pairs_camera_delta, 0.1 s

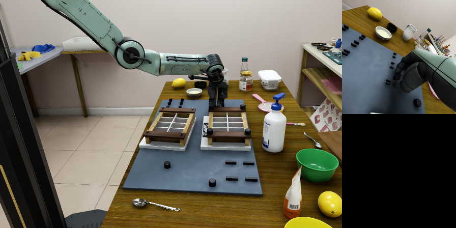R 208 -41 1323, 7 90 43, 36 -42 83, 26, tips 20 34 148, 31 79 150, 8 78 150, -13 48 80. Base. Camera 577, -7 -90 -43

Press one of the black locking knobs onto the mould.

position x=+0 y=+1 z=+1 grip=-7 thumb thumb_x=+0 thumb_y=+5 thumb_z=+0 index index_x=+0 index_y=-6 index_z=-1 middle middle_x=+0 middle_y=-4 middle_z=+0 ring ring_x=+0 ring_y=+0 ring_z=+1 | base forward=+0 left=+0 turn_left=+0.0
